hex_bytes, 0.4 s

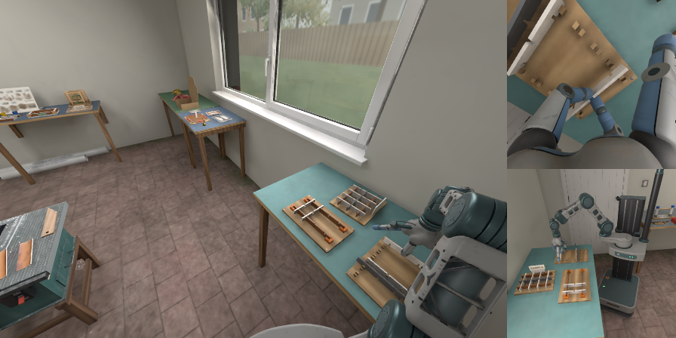R 590 658 386, 0 100 0, 83 0 55, 0, tips 0 -9 156, 121 0 141, 0 8 157, -122 0 140. Base. Camera 713, 0 57 82, 100 0 0

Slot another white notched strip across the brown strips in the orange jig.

AB06806A0815803408FF08008117F47A980083E8007E77F585F800848800800800
